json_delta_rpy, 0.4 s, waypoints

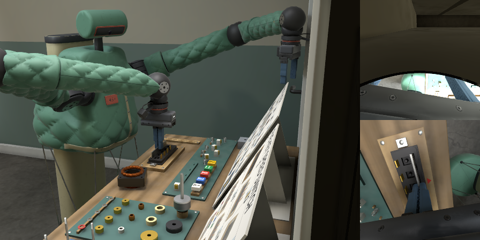R 557 -252 45, 0 -2 -100, -97 -23 0, 2. L 881 125 247, 0 0 -100, 0 -100 0, 110. Camera 1260 -1221 491, -51 81 -29, 85 53 -1

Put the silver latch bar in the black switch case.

{"right": {"position": {"x": -1.5, "y": 2.1, "z": -5.0}, "rotation": {"roll": -0.2, "pitch": 0.1, "yaw": 0.0}, "grip": 0.00}, "left": {"position": {"x": 0.4, "y": -0.5, "z": -0.4}}}
